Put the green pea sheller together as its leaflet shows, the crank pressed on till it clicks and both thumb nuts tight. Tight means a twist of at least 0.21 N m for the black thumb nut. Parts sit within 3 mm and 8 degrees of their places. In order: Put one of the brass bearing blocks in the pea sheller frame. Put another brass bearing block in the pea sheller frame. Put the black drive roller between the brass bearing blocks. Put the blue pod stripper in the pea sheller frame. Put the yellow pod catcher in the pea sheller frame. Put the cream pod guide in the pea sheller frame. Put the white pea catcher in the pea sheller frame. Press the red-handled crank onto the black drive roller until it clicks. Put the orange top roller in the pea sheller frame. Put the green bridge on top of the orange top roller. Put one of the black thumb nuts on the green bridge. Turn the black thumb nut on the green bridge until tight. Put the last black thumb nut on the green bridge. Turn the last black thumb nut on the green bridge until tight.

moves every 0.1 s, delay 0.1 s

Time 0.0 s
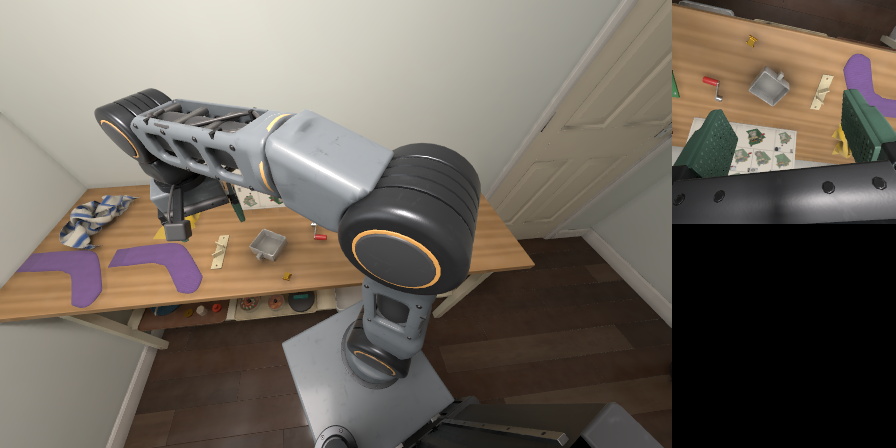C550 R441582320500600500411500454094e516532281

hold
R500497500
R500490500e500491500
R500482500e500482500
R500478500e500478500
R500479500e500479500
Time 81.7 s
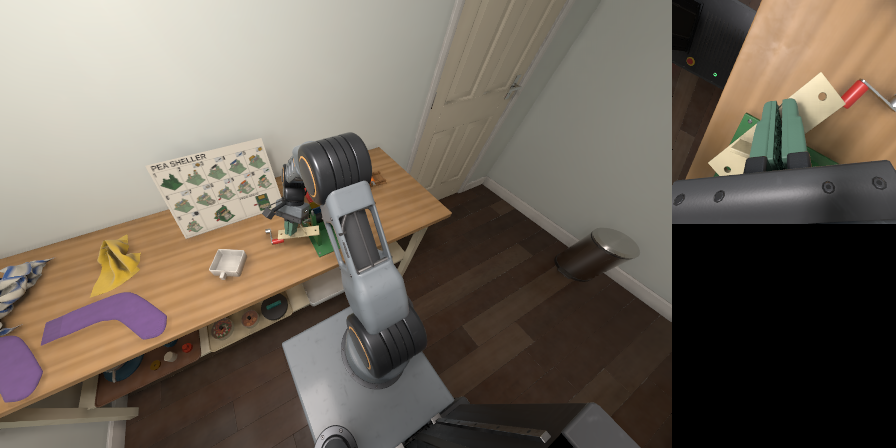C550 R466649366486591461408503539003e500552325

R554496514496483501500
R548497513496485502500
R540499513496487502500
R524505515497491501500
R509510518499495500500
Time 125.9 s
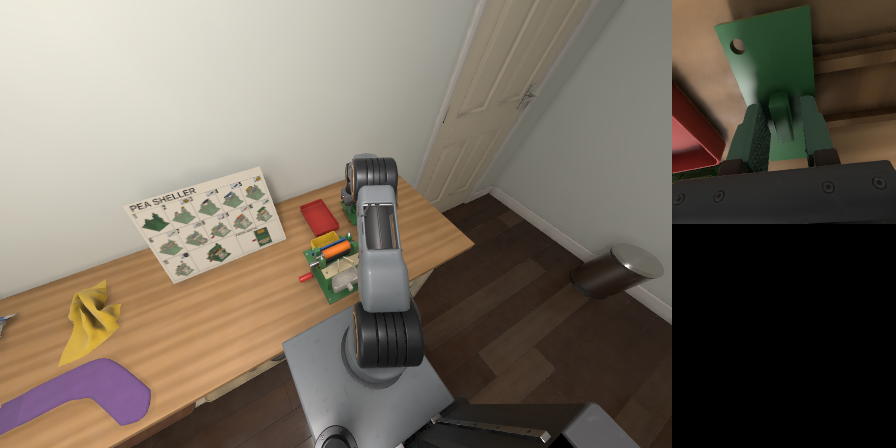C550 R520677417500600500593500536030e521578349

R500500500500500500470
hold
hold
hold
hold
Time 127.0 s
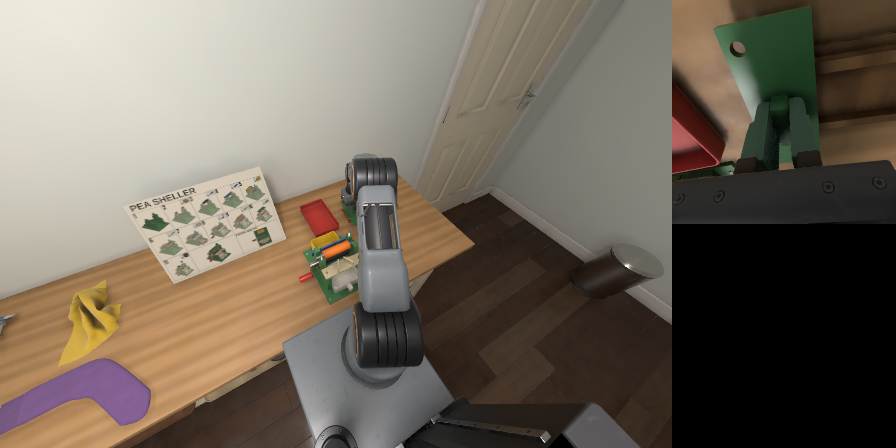C550 R520676417500600500593500536013e521578348

R496472485500489500500
R493469474500481500500
R490469464500474500500
R488468457500470500500
R488466454499468500500
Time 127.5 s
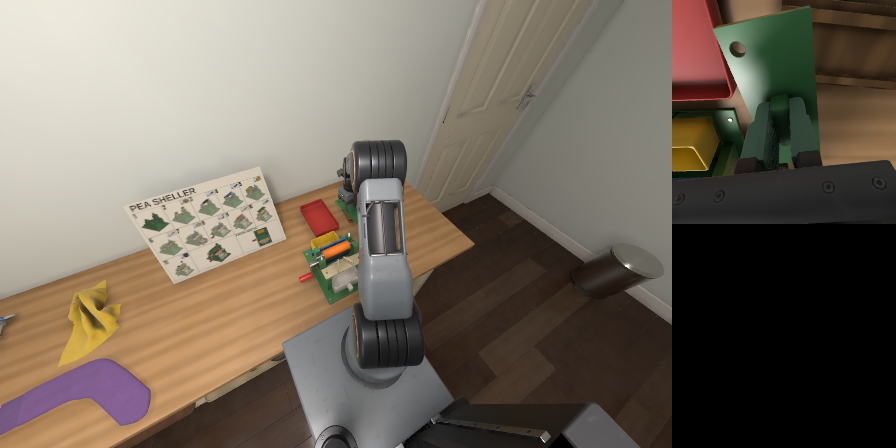C550 R516661404500600501577499564013e520562339

R488466454499467500500
R488466454499467500500
R488467454499467500500
R488467454499467500500
R487470452499465500500
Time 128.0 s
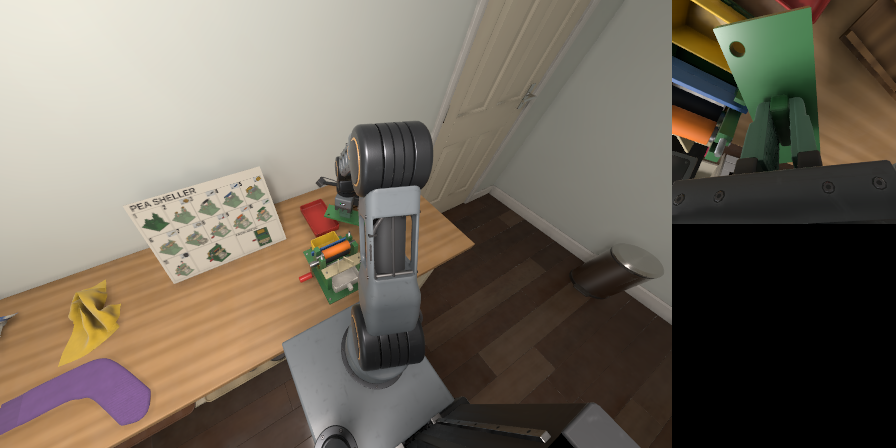C550 R510644380500600500526500597013e518543317

R486475451500465500500
R487485452500465500500
R488495455499467500500
R491502466499475500500
R493506476499483500500
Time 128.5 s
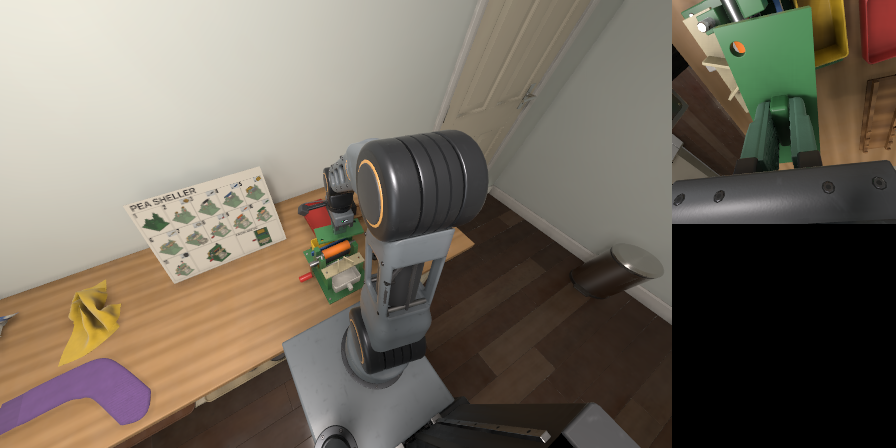C550 R503636355500600500465500594013e519533293

R496510487500491500500
R499512496500496500500
R500508500
R500502501
hold
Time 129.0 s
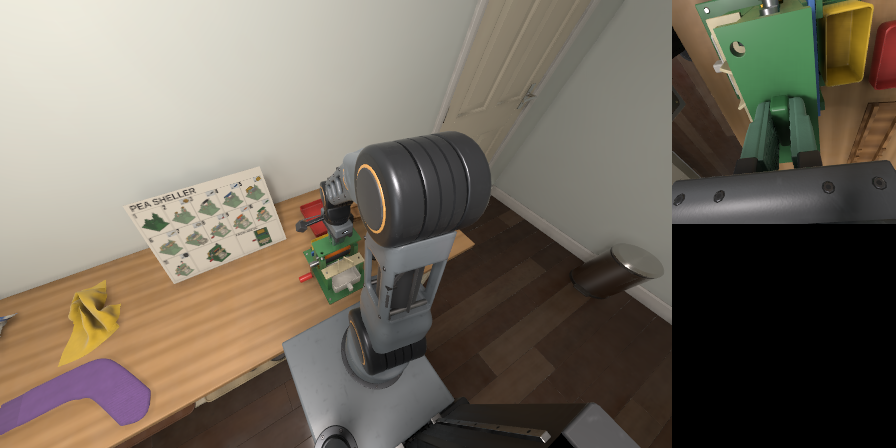C550 R501640350500600500454500589013e519533291

hold
R499500500
R499501500
R500503500
R500505500
R500505500
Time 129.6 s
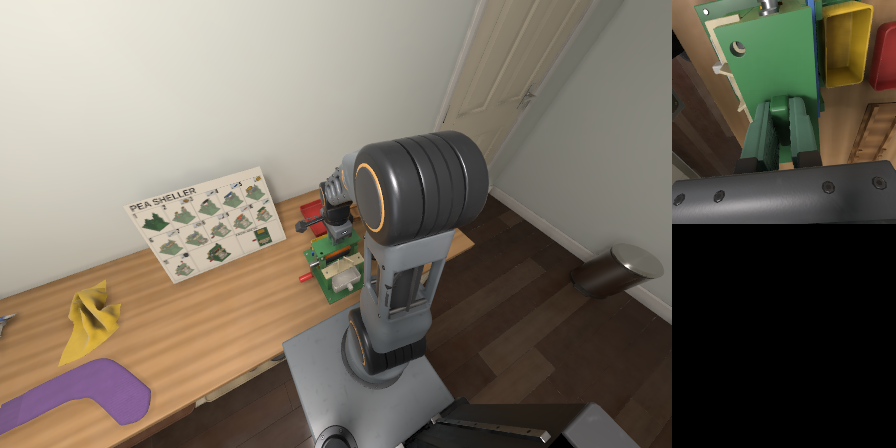C550 R501641350500600500454500589013e519533292

R500505500
hold
hold
hold
R500503500
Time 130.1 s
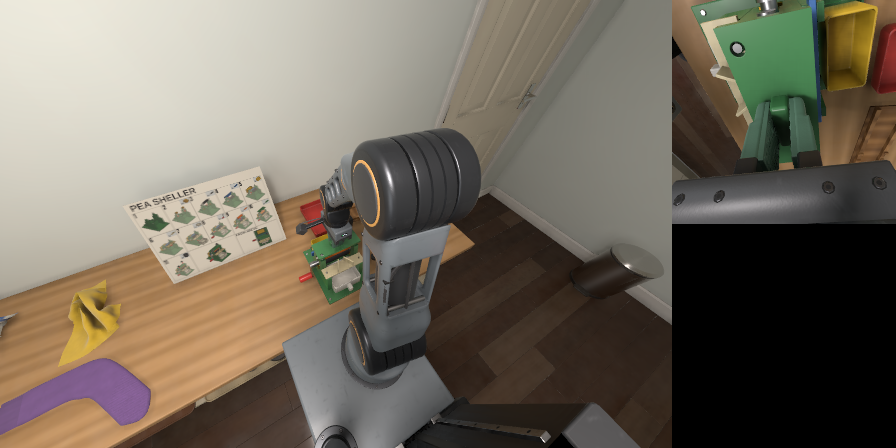C550 R501643350500600500454500589013e518533293

R500507500
R500508500
R500507500
R500504500
hold
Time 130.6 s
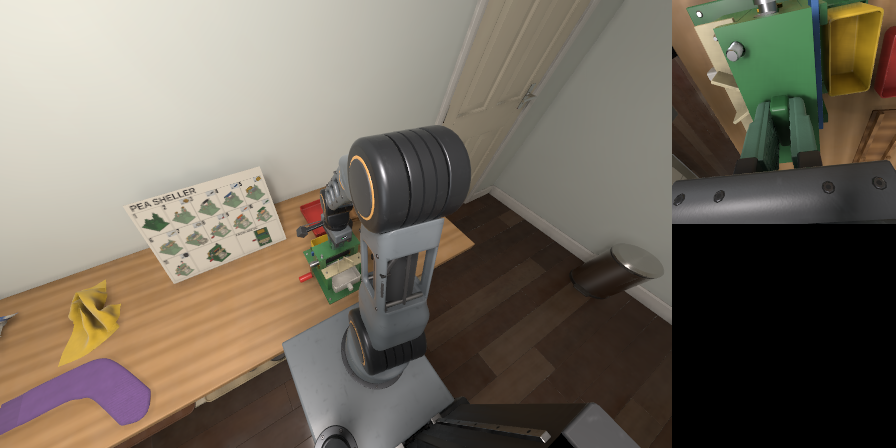C550 R501647350500600500454500589013e517534296

hold
R500502500500500500513
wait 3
R500501500
hold
hold
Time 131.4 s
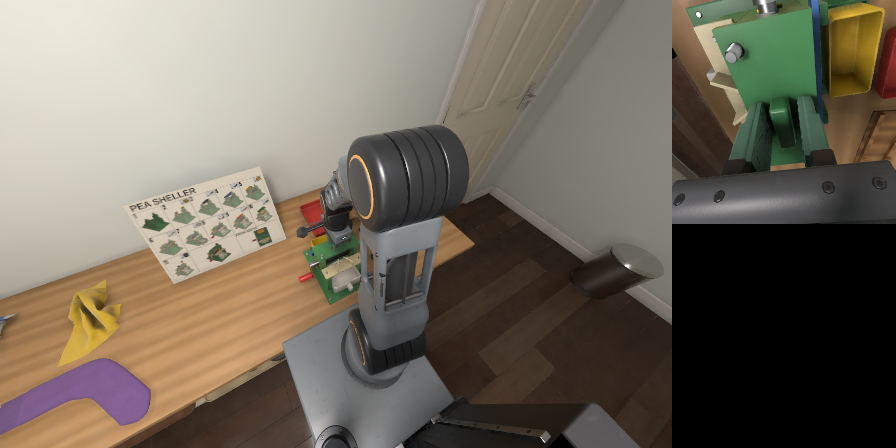C550 R501647350500600500454500589026e517534296

R500500500
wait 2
R500494500
R501487501500500500518
R504482503500497500500
R509481506500492500500
